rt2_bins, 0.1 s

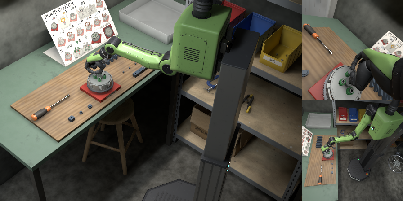R 585 -174 968, 0 0 -100, 100 -6 0, 0, tips 16 35 107, 22 54 109, 7 44 73, -10 41 65. Base. Camera -224 1238 2317, 24 -68 -69, -93 -37 4

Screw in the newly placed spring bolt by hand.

0 128 128 128 128 128 128 254 128 128 128 128 128 128 128 128 128 128 128 128 128 128 128
